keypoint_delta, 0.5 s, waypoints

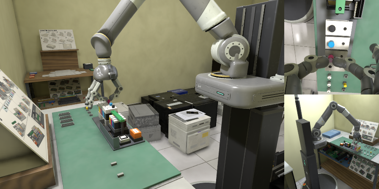R -174 280 887, 1 100 1, -89 1 -45, 6, tips 0 -18 159, 30 95 176, 0 12 161, -30 96 176. Camera 394, -1 28 96, 100 3 0

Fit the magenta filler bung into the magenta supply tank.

R500503501495499497506499502t500510495i500501500m500486492r500500500
